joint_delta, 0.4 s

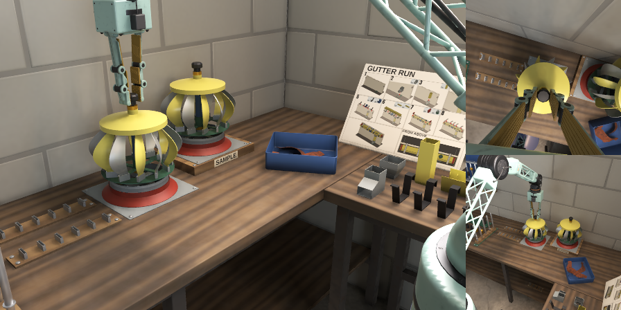R joints 3 46 73 0 61 169, 959 -42 1066, 0 0 -100, 14 -99 0, 33. Torso joints 149. Base. Camera -42 624 1371, 64 -67 -38, -73 -69 -1

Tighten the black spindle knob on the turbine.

R500500500500500496515
